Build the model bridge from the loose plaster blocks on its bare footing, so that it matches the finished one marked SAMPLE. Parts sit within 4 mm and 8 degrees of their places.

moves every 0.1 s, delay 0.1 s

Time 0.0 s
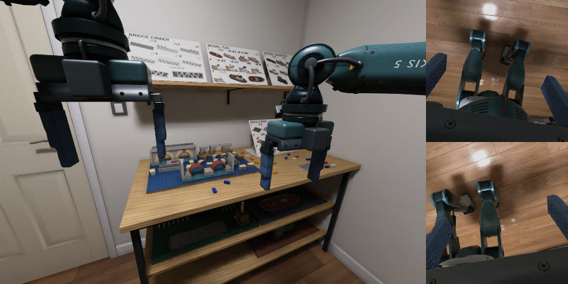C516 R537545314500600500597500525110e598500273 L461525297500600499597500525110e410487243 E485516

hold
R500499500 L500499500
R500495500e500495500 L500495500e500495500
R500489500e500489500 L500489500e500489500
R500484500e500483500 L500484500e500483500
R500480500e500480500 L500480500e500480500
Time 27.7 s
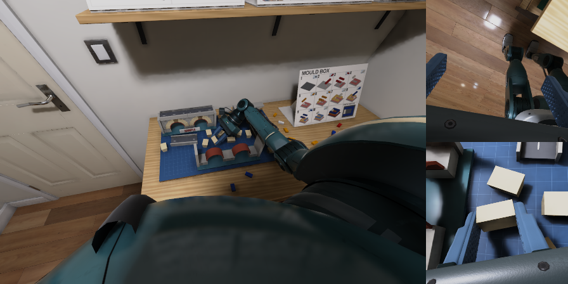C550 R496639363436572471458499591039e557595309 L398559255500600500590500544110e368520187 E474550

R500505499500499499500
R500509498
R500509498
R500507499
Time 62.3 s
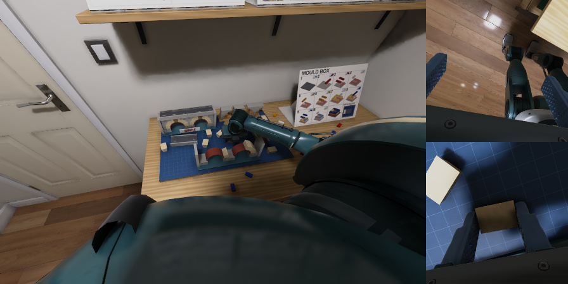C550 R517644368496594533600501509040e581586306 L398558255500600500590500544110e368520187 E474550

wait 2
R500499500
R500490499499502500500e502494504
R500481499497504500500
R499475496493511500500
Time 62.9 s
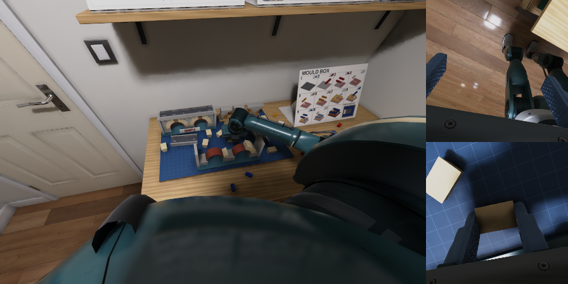C550 R517641368497594533600501507039e581585307 L398558255500600500590500544110e368520187 E474550

R496475492489518500500
R494476488487522501500
R493479485486524503500
R493483483485524504500
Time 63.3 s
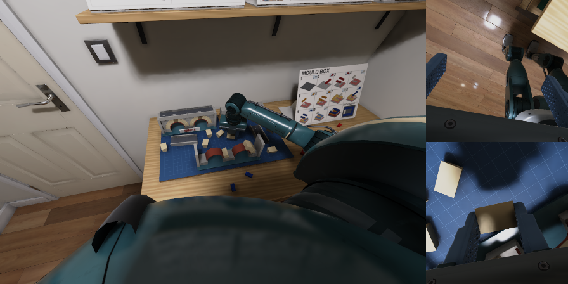C550 R516630364502599517598502480039e577584311 L398559255500600500590500544110e368520187 E474550

R492486482485525505500
R491488482486525507500e496501502
R492489482487524508500e507492503
R493491482488524509500e513492500
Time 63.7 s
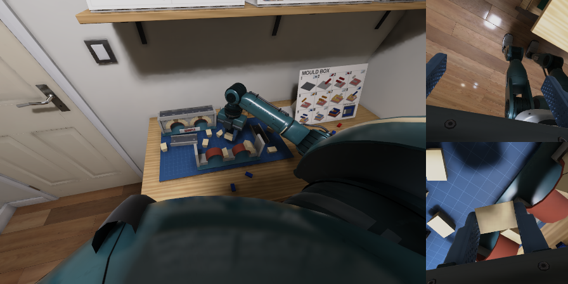C550 R512624356495600495584502445039e572585312 L398558255500600500590500544110e368520187 E474550

R492493481488525510500e512500493
R491495481489525512500
R491497482491525512500
R492500483492525513500
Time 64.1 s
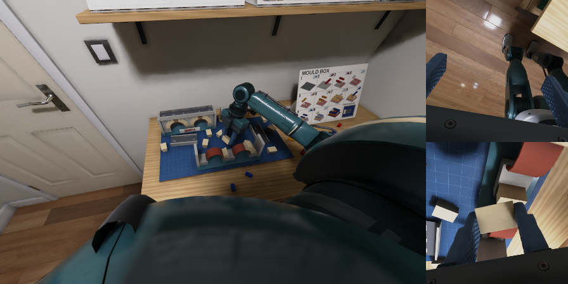C550 R508622347472595484554502416039e579586308 L398558255500600500590500544110e368520187 E474550

R493502484493524513500
R495505487495521512500
R496507491496517511500
R497509495498512508500
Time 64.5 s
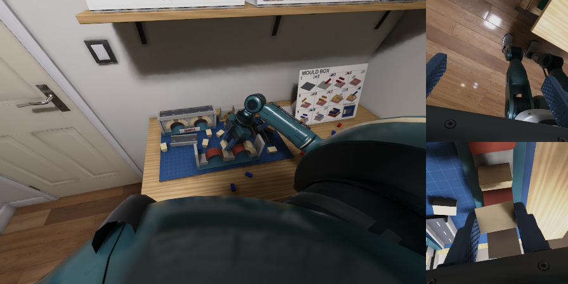C550 R506623342453587488527501404039e585590299 L398558255500600500590500544110e368520187 E474550

R498510498499507505500
R500507500
R500503500500501500500
R500500500
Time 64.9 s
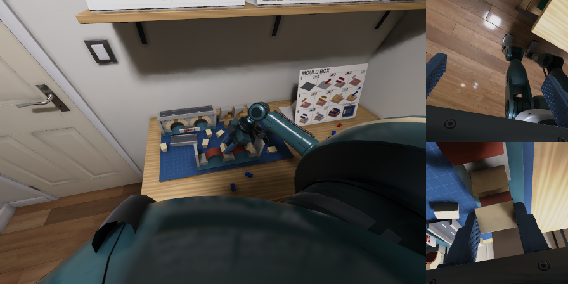C550 R506626342446584491518501402039e587592293 L398558255500600500590500544110e368520187 E474550

hold
R500500500
R500505500
R499509500500500499500
R499509500
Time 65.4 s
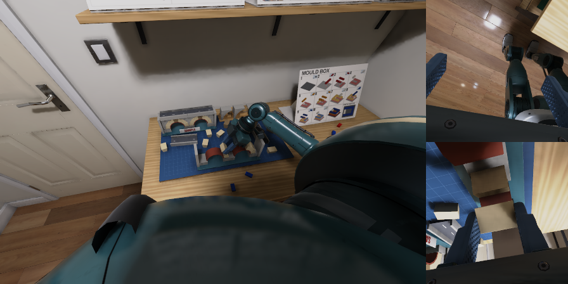C550 R506627341447584491518501402039e587593293 L398558255500600500590500544110e368520187 E474550

R499507500
R500506500
R500504500
hold
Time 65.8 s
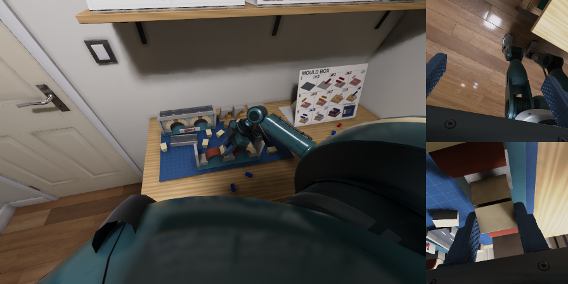C550 R505630342447585491518501402039e586593292 L398558255500600500590500544110e368520187 E474550

hold
hold
R500500500500500500514
hold
hold
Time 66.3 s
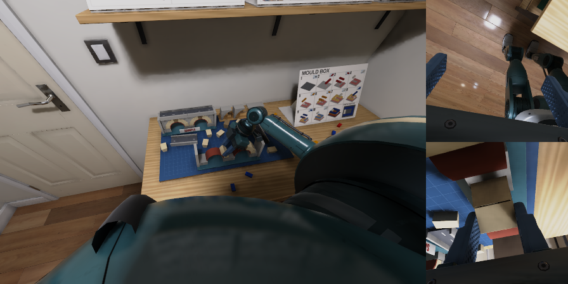C550 R505631341447585491518501402045e586593292 L398558255500600500590500544110e368520187 E474550

hold
R500494500
R500485500500501500500
R505477501500507502500
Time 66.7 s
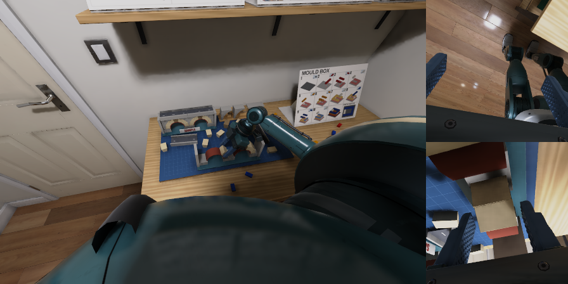C550 R505629341447585491518501402053e587593293 L398558255500600500590500544110e368520187 E474550

R513474502500516505500
R524473503500523507500
R534473504500527508500
R540475504501528508500e525495455
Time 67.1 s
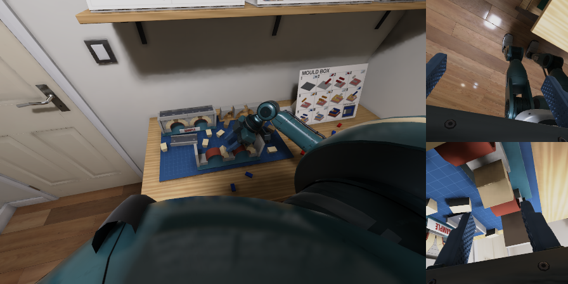C550 R511619342441581503497501400053e594590287 L398558255500600500590500544110e368520187 E474550

R543478505502529508500e516502449
R545482506503529508500
R547485506504529507500
R548490506505529507500
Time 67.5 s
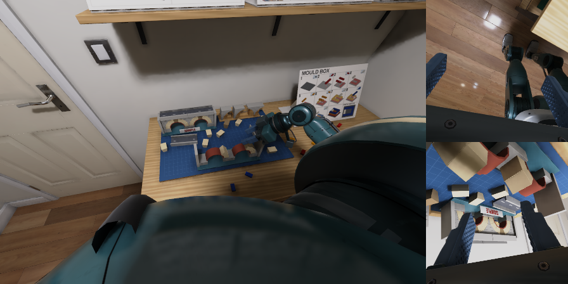C550 R530609345439573531456501410053e601590266 L398559255501600500590500544110e368520187 E474550

R548496506505530507500
R547504505506530506500
R546513505507529505500
R543524506507529504500e453524461
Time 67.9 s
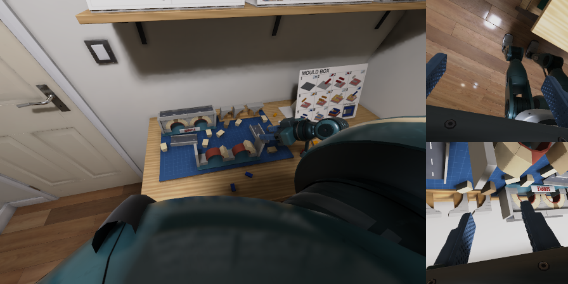C550 R551607346452564560422501438053e595596245 L398558255500600500590500544110e368520187 E474550

R538539505507528504500e440528467
R527546504506523503500
R516547502504517501500
R507540501503511500500
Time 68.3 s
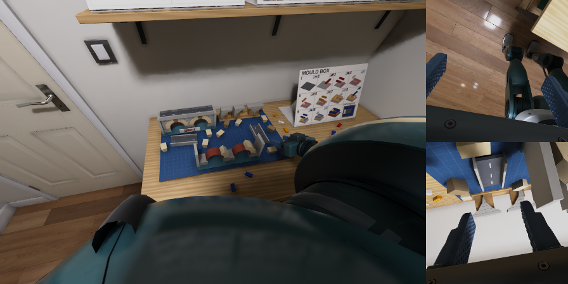C550 R567621348477555580404500472053e574605231 L398558255500600500590500544110e368520187 E474550

R502530501502506500500
R500517500
R500507500
hold
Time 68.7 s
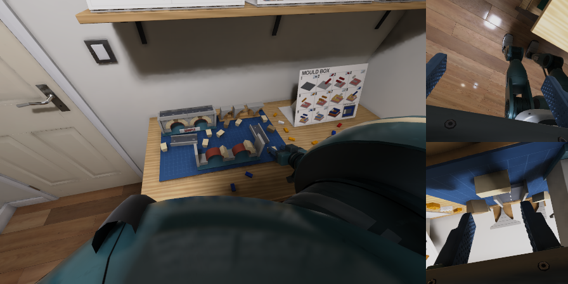C550 R569634348486552584402501483053e565607228 L398558255500600500590500544110e368520187 E474550

hold
hold
R499506502
R499512505500501501500
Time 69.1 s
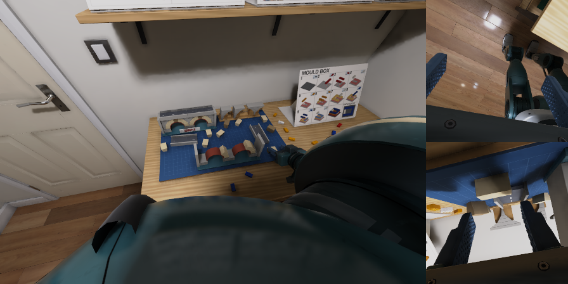C550 R569635348486553584402501483053e565607229 L398558255500600500590500544110e368520187 E474550

R498515506
R498514506
R499512504
R499509503
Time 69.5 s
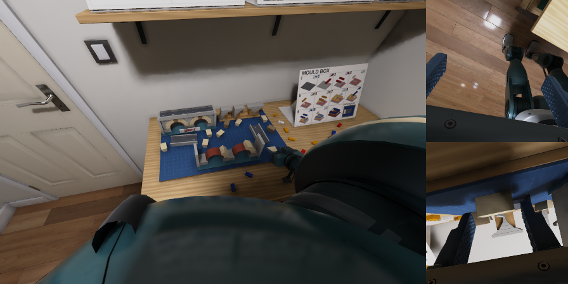C550 R568641351486553584401500483053e564609230 L398558255500600500590500544110e368520187 E474550

R499506502500501500500
R500503502
hold
R501501500
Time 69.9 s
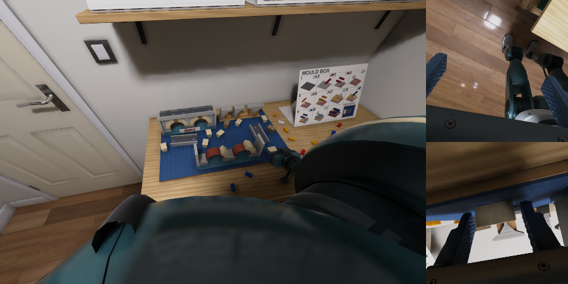C550 R568643352486552584401500484053e563609232 L398558255500600500590500544110e368520187 E474550

hold
hold
R500500500500500500482
hold
hold
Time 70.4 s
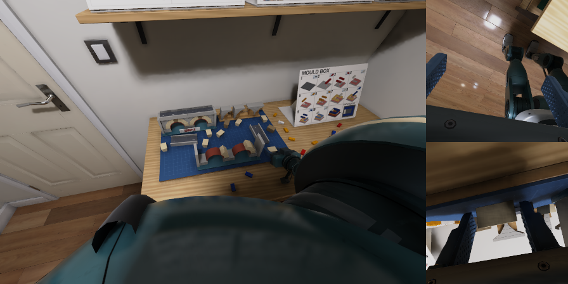C550 R568643352487553584401500484047e563609232 L398558255500600500590500544110e368520187 E474550

hold
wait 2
R500498500
R500490500e503498499
R499478499500499500500
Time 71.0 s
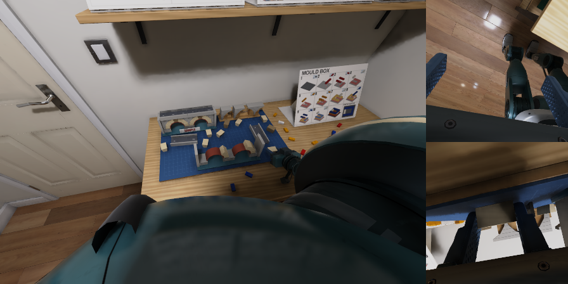C550 R568642352486553584401500484039e563609232 L398558255500600500590500544110e368520187 E474550

R497465499498497499500e498502503
R494455499496495499500e498505511
R488450498491490498500e508505523
R482451497487484496500e522503537
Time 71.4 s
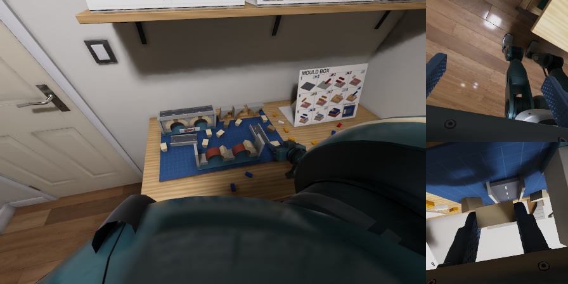C550 R566627351482556581402500479039e564610236 L398558255500600500590500544110e369520187 E474550

R478459497485480494500e527501548
R475469496484478492500e527498555
R474478496483477491500e529492555
R474485496484477490500e532484554
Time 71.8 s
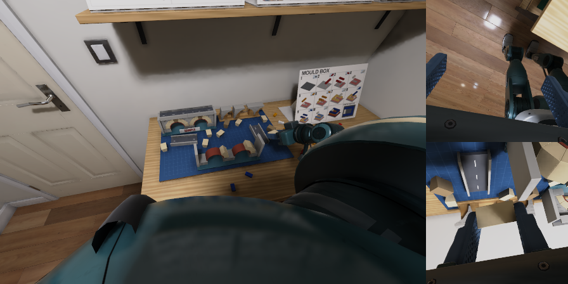C550 R558612350469572562411501455039e573610251 L398558255500600500590500544110e368520187 E474550

R475490496485477488500e533477550
R475494495486477487500e526476549
R475497495487478486500
R474500495488478485500e514473547
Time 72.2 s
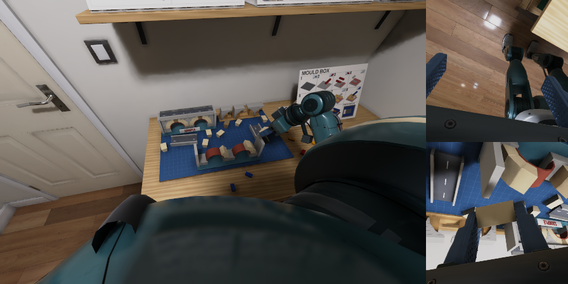C550 R546607348467588533431501428039e585602273 L398558255500600500590500544110e368520187 E474550

R474502496489478484500e519464546
R475505496491479484500e516458546
R476508495492479484500e506461544
R475510495494478484500e492470542
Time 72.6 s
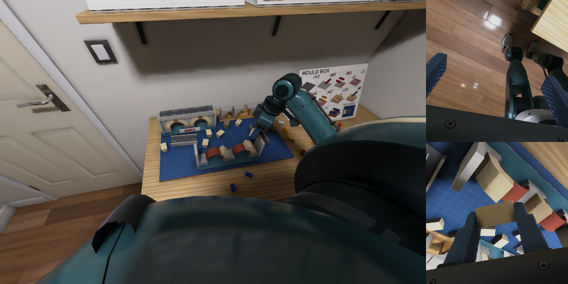C550 R534608346486599508462502408039e592584298 L398558255500600500590500544110e368520187 E474550

R475513495495478483500e481480538
R475517496497479482500e473486535
R474522496498479482500e468492530
R475527496499479483500e464502522
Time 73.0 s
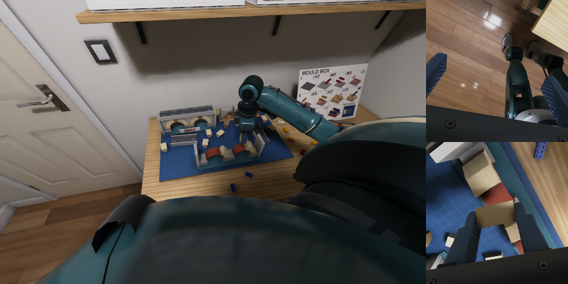C550 R523614344512599501494501400039e581577314 L398558255500600500590500544110e368520187 E474550

R479532496501482486500e467510511
R485534497502486489500
R491529498501492494500
R496521499
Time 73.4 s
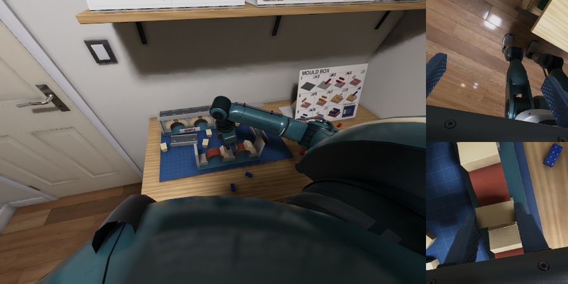C550 R515626343529595506517501401039e571581316 L398558255500600500590500544110e369520187 E474550

R499510499
R500503500500500500500
R500500500
hold
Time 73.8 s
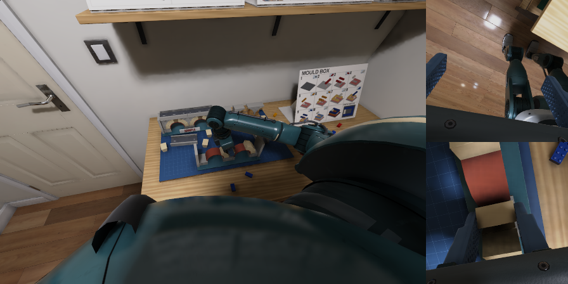C550 R514632343531595507519501402039e569583316 L398559255500600500590500544110e368520187 E474550

R500500500
R500504501
R501508501
R501509501501500500500
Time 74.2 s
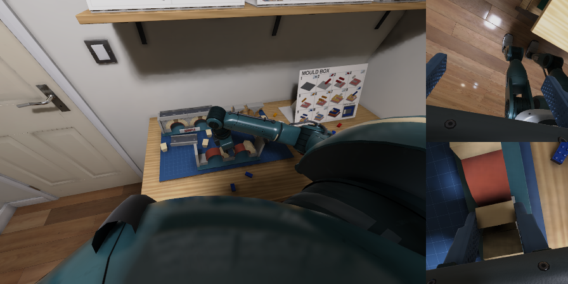C550 R514633343531595507519501402039e569583316 L398559255500600500590500544110e368520187 E474550

R500508500
R500505500
R500503500
hold
